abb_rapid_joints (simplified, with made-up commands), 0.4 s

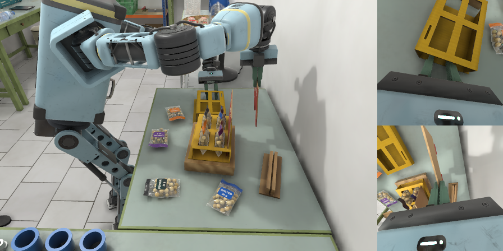R joints 134 62 -108 88 95 -89 -34, 533 -445 217, 10 -6 -99, 84 -53 12, 2. L joints 85 -6 -74 48 101 -64 -69, 514 -170 18, -22 -68 -70, -95 31 0, 30. Torso joints 450. Base. Camera 28 -1054 605, 31 74 -60, 92 -39 -1
T_ROB_R: MoveAbsJ [133.8,61.9,-107.7,87.6,94.6,-88.9,-33.5], v10, fine, tool0;
T_ROB_R: g_MoveTo 1.9;
T_ROB_L: MoveAbsJ [85.2,-5.5,-74.1,47.8,100.5,-63.6,-68.9], v10, fine, tool0;
T_ROB_L: g_MoveTo 30.3;
Set_torso [450.1];
Set_base [0.0,0.0,0.0];

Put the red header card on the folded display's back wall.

T_ROB_R: MoveAbsJ [133.6,56.4,-106.5,99.5,95.3,-87.5,-20.6], v300, fine, tool0;
T_ROB_R: g_MoveTo 0.2;
T_ROB_L: MoveAbsJ [84.7,-6.3,-74.7,46.0,100.1,-63.5,-69.6], v20, fine, tool0;
Set_base [0.0,-0.1,0.0];
